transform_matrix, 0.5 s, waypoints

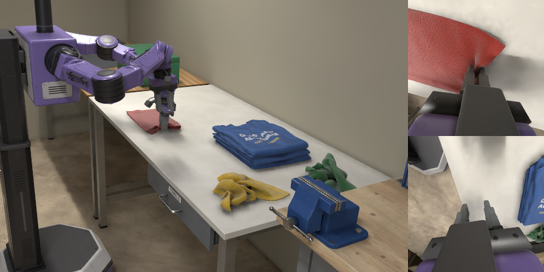R 404 -333 991, 8 0 -100, 100 -2 8, 37. L 506 -102 817, 1 16 -99, -3 -99 -16, 12. Base. Camera -305 -1850 1546, 47 80 -37, 87 -49 5
right matrix: 0.017 0.996 0.084 0.404 1.000 -0.017 -0.002 -0.333 -0.001 0.085 -0.996 0.991; gripper: 0.037
left matrix: 1.000 -0.029 0.010 0.506 -0.030 -0.986 0.163 -0.102 0.005 -0.163 -0.987 0.817; gripper: 0.012
base: 0.000 0.000 0.000

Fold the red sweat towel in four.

right matrix: 0.017 0.996 0.083 0.405 1.000 -0.017 -0.002 -0.333 -0.001 0.083 -0.997 0.991
left matrix: 1.000 -0.031 0.003 0.507 -0.031 -0.985 0.168 -0.098 -0.002 -0.168 -0.986 0.814; gripper: 0.006
